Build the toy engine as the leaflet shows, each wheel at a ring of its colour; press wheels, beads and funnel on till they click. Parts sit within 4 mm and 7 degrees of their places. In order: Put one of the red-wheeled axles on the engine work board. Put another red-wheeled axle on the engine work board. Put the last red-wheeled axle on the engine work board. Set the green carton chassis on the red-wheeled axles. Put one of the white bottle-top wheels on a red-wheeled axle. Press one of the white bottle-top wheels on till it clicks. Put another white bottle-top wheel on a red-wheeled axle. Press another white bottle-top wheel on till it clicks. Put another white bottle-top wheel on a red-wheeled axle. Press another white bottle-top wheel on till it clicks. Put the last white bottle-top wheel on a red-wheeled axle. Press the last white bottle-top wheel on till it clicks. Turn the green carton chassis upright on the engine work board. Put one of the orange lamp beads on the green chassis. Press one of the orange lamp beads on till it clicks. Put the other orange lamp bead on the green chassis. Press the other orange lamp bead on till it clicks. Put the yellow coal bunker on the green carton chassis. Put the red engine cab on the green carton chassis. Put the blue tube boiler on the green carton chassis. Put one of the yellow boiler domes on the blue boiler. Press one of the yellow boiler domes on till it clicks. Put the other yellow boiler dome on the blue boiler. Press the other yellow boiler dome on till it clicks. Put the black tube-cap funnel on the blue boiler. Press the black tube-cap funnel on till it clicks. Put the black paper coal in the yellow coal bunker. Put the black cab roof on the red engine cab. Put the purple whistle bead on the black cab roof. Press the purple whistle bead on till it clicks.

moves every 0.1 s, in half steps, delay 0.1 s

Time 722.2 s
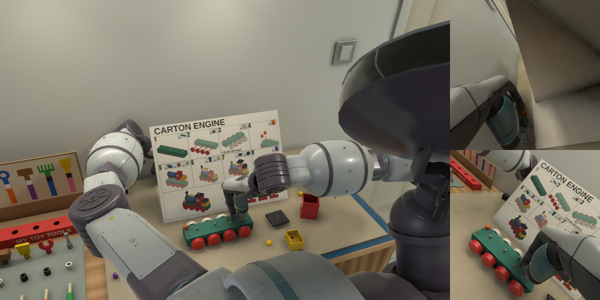C535 R510692441500600500447500585000t519547653i526563655m509555580e639642437 L454708500506600504416507447010t524463633i526419635m509446592e440637379

Rt502504499i500499499
Rt502508498i500495498m500500501
Rt503510498i501494498m500500497
Ri501495498m500500496
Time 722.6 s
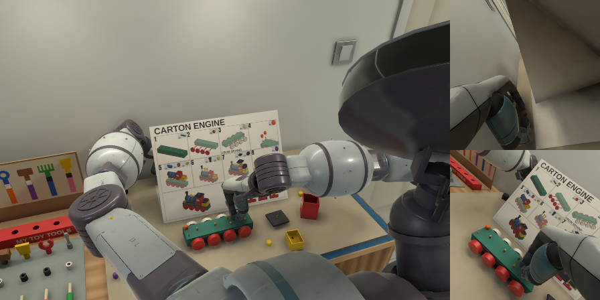C535 R510692441500600500447500585000t519547652i526560654m509554586e639642437 L454708500506600504416507447010t524463633i526419635m509446592e440637379

Rm500500496 L501502502
Rt503509498i500496499m500501497 L501500502
Rt503508498i500497499 L502498503
Ri499497499
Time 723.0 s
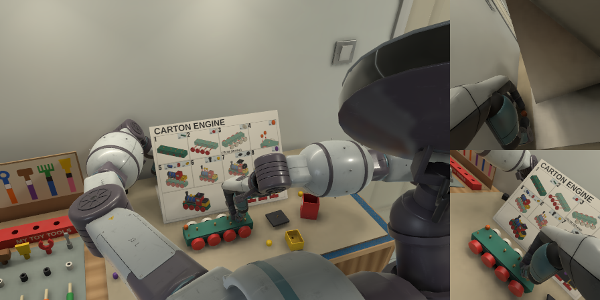C535 R510692441500600500447500585000t519548653i527561654m509555580e639642437 L454708500506600504416507447011t524464634i526419635m509446592e440637379

Rt502503499i499502500m500500501
Rt502502499m500499504
Rm500499506
hold
